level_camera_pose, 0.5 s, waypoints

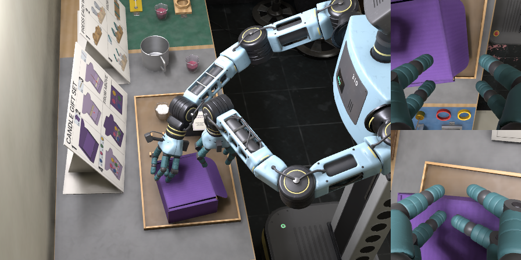R -67 1568 1060, -30 80 -51, -32 42 85, 24, tips 19 -20 131, 19 20 131, -19 2 122, -19 -20 131. L 97 1480 1064, 2 100 -1, 99 -2 14, 52, tips 19 34 131, 19 -34 131, -19 -34 131, -19 34 131. Base. Camera 1663, 2 79 62, 100 -2 0
R483892515470580449468542585024t500500500i500500500m500500500r500500500 L524870516502600499599498514052t500500500i500500500m500500500r500500500 B500500500

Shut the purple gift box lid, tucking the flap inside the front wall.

R484896514469580448468543585024m500549512 L524870515502600500599498513052
